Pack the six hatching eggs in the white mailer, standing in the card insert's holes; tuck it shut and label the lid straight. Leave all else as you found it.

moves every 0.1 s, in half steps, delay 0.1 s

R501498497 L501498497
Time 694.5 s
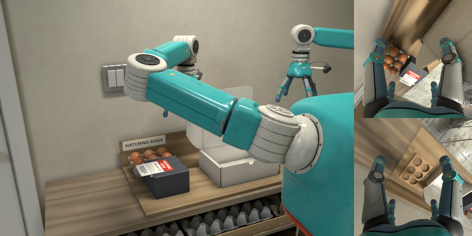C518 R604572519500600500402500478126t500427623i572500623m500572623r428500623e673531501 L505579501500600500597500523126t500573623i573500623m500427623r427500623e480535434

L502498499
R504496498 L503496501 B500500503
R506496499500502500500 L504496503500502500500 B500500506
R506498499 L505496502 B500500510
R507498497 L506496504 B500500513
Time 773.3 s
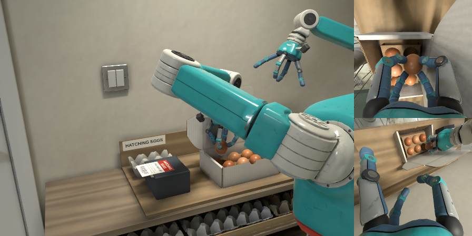C518 R588555526454587481427474563126t500410614i520500623m500592612r480500623e678538523 L534605493496599510408492537034t500525622i525500622m500478621r478500621e498533429

Li488503495r510503496
Lt500492497i488503495r510503496
L500496500i489503495r510503496
Li489503495r510503496
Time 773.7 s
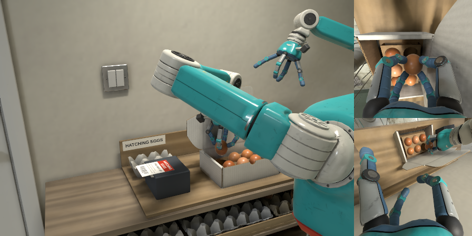C518 R588555526454587481427474563126t500410614i520500623m500592612r480500623e678538523 L534605493496599510408492537034t500525622i525500622m500478621r478500621e498533429

L501498497i488503495r510503496
L501512497i488503496r510503496
L499526498500502500500i488503496m500509496r510503496
L499532498i488503496r510503496
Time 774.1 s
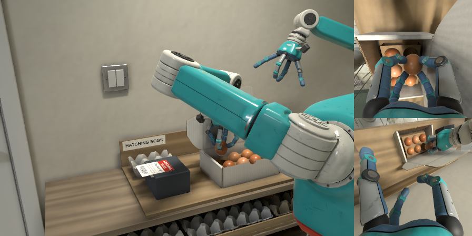C518 R588555526454587481427474563126t500410614i520500623m500592612r480500623e678538523 L534606493496599511408492537034t500525622i525500622m500478620r478500621e498534429

L501532497i488504495r510503496
L501530497i488504495r510503496
L501526497i488504495r510503496
L501522497i488504496r510504496
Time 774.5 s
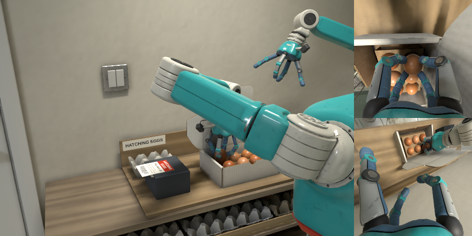C518 R588555526454587481427474563126t500410613i520500623m500592612r480500623e678538523 L534613493496599510408492538034t500525622i525500622m500478621r478500621e498538431

L502518499i488504496r510504496
Li488504496r510504496
L501500497i488504495r510504496
Li488504495r510504496
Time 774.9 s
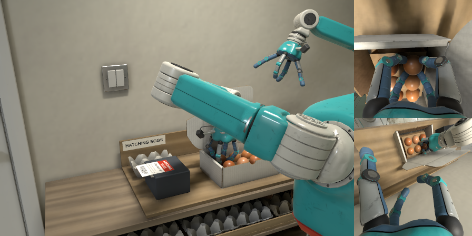C518 R588555526454587481427474563126t500410614i520500623m500592612r480500623e678538523 L534618493496599510408492538034t500525622i525500622m500478621r478500621e498540432

Li488504495r510504496
Rt500508505i497500500m500495503r503500500 Li488504495r510504495
Ri493500497m500494504r507500497 Li488504495r510504495
Rt500508505m500493504 Lt500491497i488504495r510504496
Rt500507503i493500497m500493504r507500497 Li488504495r510504496
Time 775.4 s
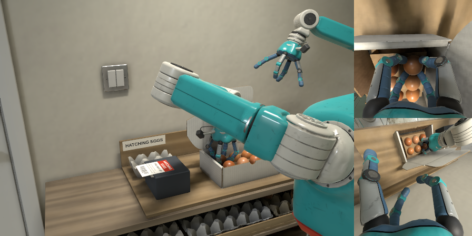C518 R588555526454587481427474563126t500415617i517500623m500589614r482500623e678538523 L534618493496599510408492538034t500525622i525500622m500478621r478500621e498540432

Rt500506503i494500497m500493504r506500497 Li488504495r510504496
Rt500506503i494500497m500493504r506500497 Li488504495r510504496
Rt500507503i494500497m500493504r506500497 Li488504495m501509497r510504496
Ri494500496m500493503r506500496 Li488505495r510504496
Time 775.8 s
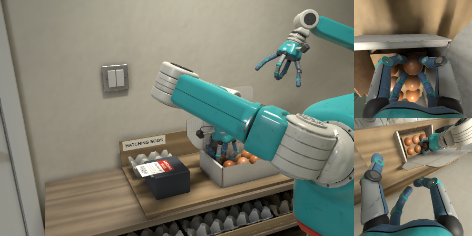C518 R588555526454587481427474563126t500423621i510500619m500581618r490500619e678538523 L534618493496599510408492538034t500525623i525500622m500478621r478500621e498540432

Ri494500496m500493503r506500496 Li488505495r510504496
Rt500503500i494500496r506500496 Li488505495r510504496
Rt500503500i494500496m500495501r506500496 Li488505495r510504496
Rt500504500 Li488505495r510504496
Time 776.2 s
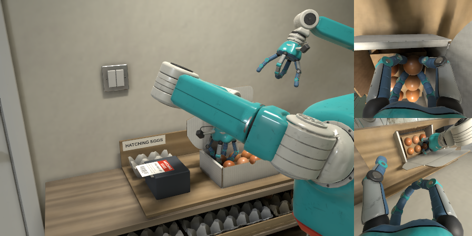C518 R588555526454587481427474563126t500430623i505500616m500573622r495500616e678538523 L534618493496599510408492538034t500525623i525500622m500478621r478500621e498540432

Rt500505501m500497501 Li488505495r510504496
Rt500514500i488500492m500494501r512500492 Lt500493497i491503496m500507497r507503497
Rt500514500r512500493 Lt500498499i497501499m500502499r503501499
Lt500501500i501500500m500499500r499500500
Ri488500492r512500492 Lt500502500i502500500m500498500r498500500
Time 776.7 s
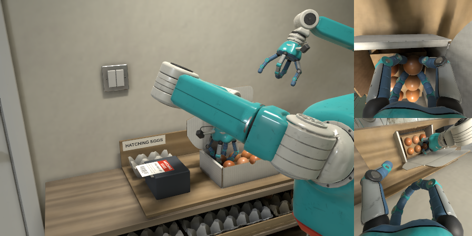C518 R588555526454587481427474563114t500440624i504500615m500567623r495500615e678538523 L534618493496599510408492538034t500525623i525500622m500478621r478500621e498540432

Rr513500491 Lt500503500i503500500m500497500r497500500
Lt500504500i504500500m500496500r496500500
Lt500505500i504500500m500494501r494500501
Li504500500m500494501r494500501
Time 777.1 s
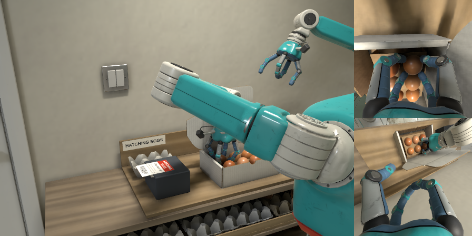C518 R588555526454587481427474563105t500447623i504500616m500565623r496500616e678538523 L534618493496599510408492538041t500529623i528500622m500475621r475500621e498540432

Li503500501m500495502r495500502
hold
R498496496 L500494500m500498501r498500501
R483494492503496501500 L501480497
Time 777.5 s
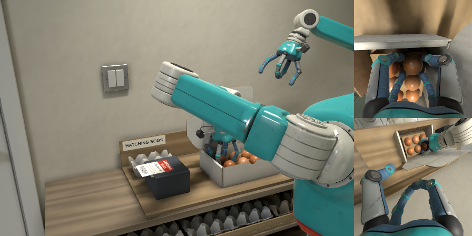C518 R588555526454587481427474563105t500447623i504500616m500565623r496500616e678538523 L534618493496599510408492538050t500532623i532500623m500469623r469500623e498540432

R463492487508490503500 L501464493m500499500r499500500
R439488478513484505500 L500446487502500495500
R420484472518478505500 L500434480503500488500
R409480466520476506500 L494442469503502479500
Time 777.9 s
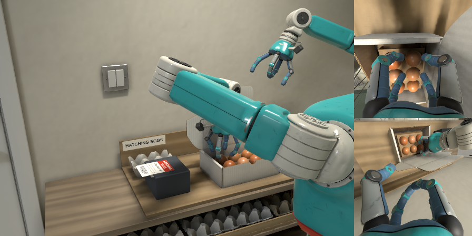C518 R578553522453587483422469554105t500447623i504500616m500565623r496500616e670537523 L534609491499599511408494538052t500532623i533500623m500468623r467500623e497537429

R403480464519476507500e414480477 L492460464506502471500
R402484462519476507500e413480470 L491472462506502466500
R404490461519478507500e413486466 L490480460505502464500
R411502462519480507500 L490488460505502464500
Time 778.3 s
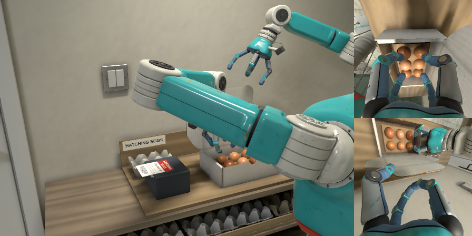C518 R556550515452587487415458533105t500447623i504500616m500565623r496500616e651533518 L533601484521597515409513540052t500532623i533500623m500467623r467500623e488536416

R426514471516482506500 L489496463506502466500
R459522484509488505500 L492502469506502471500e473524444
R488526493 L493508472506502475500e480522454
R502516499 L498514481503502483500e488522475
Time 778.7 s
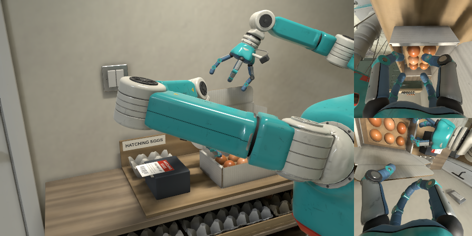C518 R543554510451586489414453520105t500447623i504500616m500565623r496500616e637534512 L531601476544588519415533542052t500532623i533500623m500467623r467500623e480542402

R502504499 L498520492e493518490
L498512496501500497500e496510497
L501504497e500502500
hold
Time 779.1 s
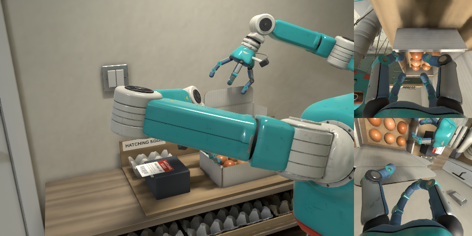C518 R543556510450586489414453520105t500447623i504500616m500565623r496500616e637535513 L531605475549585520418537543052t500532623i533500623m500467623r467500623e478546398

hold
hold
hold
R499506498 L502502499
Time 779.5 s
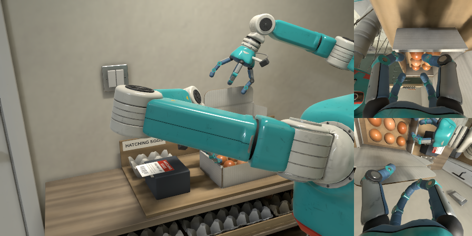C518 R543556510450586489414453520105t500447623i504500616m500565623r496500616e637535513 L531605475549585520418537543052t500532623i533500623m500467623r467500623e479545398

R496514497 L502508499
R498516496 L502512499
R499512498 L503510496
R502508499502502499500 L503504496
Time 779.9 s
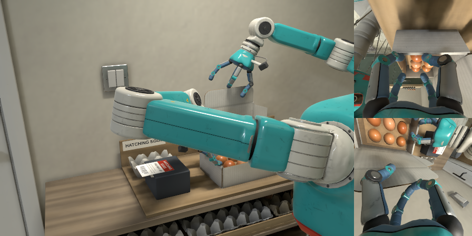C518 R542558510450586489414453520105t500447623i504500616m500565623r496500616e637537513 L531607475549585520418537543052t500532623i533500623m500467623r467500623e479546399

Lt500501501i501500500
R501508502i488500492
Li502500500
Lt500502501
Li502500500
R502510499
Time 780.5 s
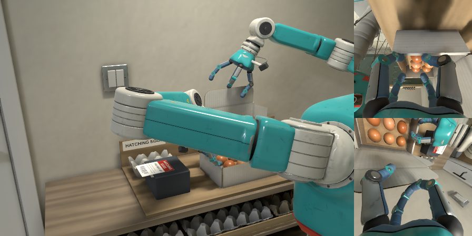C518 R543559509450586490414453520105t500447623i504500615m500565623r496500616e637537513 L531607475549585521417537543051t500531623i532500623m500467623r467500623e478546399

R507512486499504498500 Lt500503501i502500501
R511514472500508500500 Li502500501
R513516467500510500500i488500491
R513520467499510498500 Lt500503501i503500501
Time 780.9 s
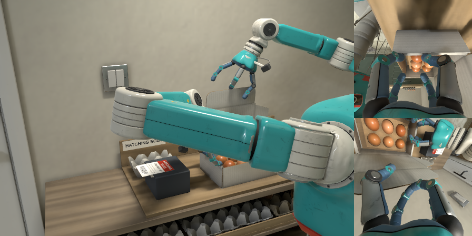C518 R544559505449586492416452524105t500447623i503500615m500565623r496500616e639537514 L531607475548585521417537543051t500532623i532500623m500467623r467500623e478546399

R509524476499508498500 Lt500503501
R504526485500504500500e509502505
R504516489501504502500i487500491 Lt500504501
R505518491500506500500 L502504499499500498500
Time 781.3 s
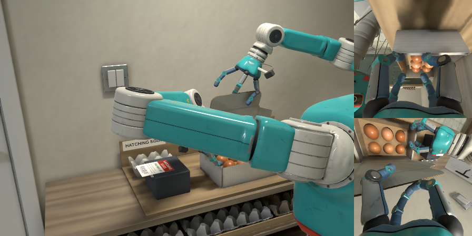C518 R546563501448585494417452528105t500447623i504500615m500565623r496500616e642537515 L531607475549585521417537543051t500532623i532500623m500467623r467500623e478546399

R503522492500512500500 L500504500
R504524489501518502500
R508518483501524506500
R508518479502530508500 Lt500505501
